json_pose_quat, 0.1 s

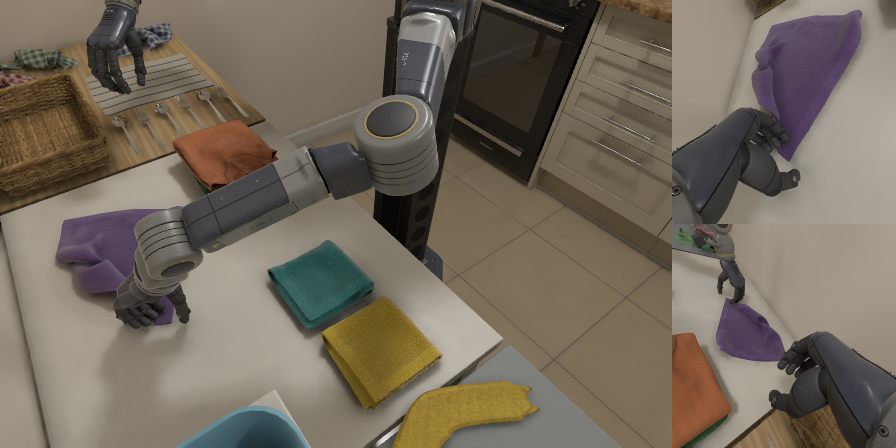R 491 -209 993, 3 19 -98, 81 57 14, 31, tips 15 24 124, 21 70 125, 4 70 125, -12 70 121, -28 72 109. L 620 207 801, -7 11 -99, -53 84 13, 40, tips 15 -19 124, 22 -75 125, 4 -74 125, -13 -74 122, -27 -77 109. Base. Camera 622 696 1415, -40 -58 -71, -82 57 0
{"right": {"position": [0.491, -0.209, 0.993], "rotation": [0.030, -0.455, -0.885, -0.093], "gripper": 0.031, "thumb": [0.015, 0.024, 0.124], "index": [0.021, 0.070, 0.125], "middle": [0.004, 0.070, 0.125], "ring": [-0.012, 0.070, 0.121], "little": [-0.028, 0.072, 0.109]}, "left": {"position": [0.620, 0.207, 0.801], "rotation": [0.020, 0.280, -0.958, -0.062], "gripper": 0.040, "thumb": [0.015, -0.019, 0.124], "index": [0.022, -0.075, 0.125], "middle": [0.004, -0.074, 0.125], "ring": [-0.013, -0.074, 0.122], "little": [-0.027, -0.077, 0.109]}, "base": [0.000, 0.000, 0.000]}

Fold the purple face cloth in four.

{"right": {"position": [0.491, -0.210, 0.993], "thumb": [0.015, 0.023, 0.124], "ring": [-0.013, 0.070, 0.122], "little": [-0.027, 0.072, 0.110]}, "left": {"position": [0.617, 0.230, 0.798], "rotation": [0.022, 0.284, -0.956, -0.066], "thumb": [0.015, -0.020, 0.124], "middle": [0.004, -0.074, 0.126], "ring": [-0.013, -0.075, 0.122]}}
